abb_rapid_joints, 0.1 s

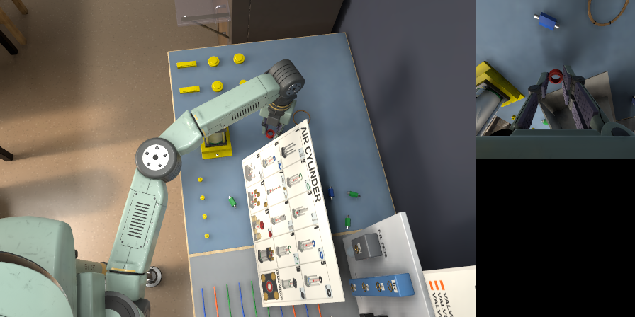R joints -76 98 90 56 77 101 -42, 651 463 877, -7 -13 -99, 88 -48 0, 25. Torso joints 617. Base. Camera 466 32 1938, 7 32 -95, 99 -14 2
MoveAbsJ [-76.4,98.2,90.0,55.6,77.3,101.1,-41.9], vmax, fine, tool0;
g_MoveTo 24.5;
Set_torso [617.5];
Set_base [0.0,0.0,0.0];

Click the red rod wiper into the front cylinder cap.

MoveAbsJ [-78.2,101.7,88.4,53.0,75.4,104.7,-43.1], vmax, fine, tool0;
g_MoveTo 17.5;
Set_base [-0.1,0.2,0.0];
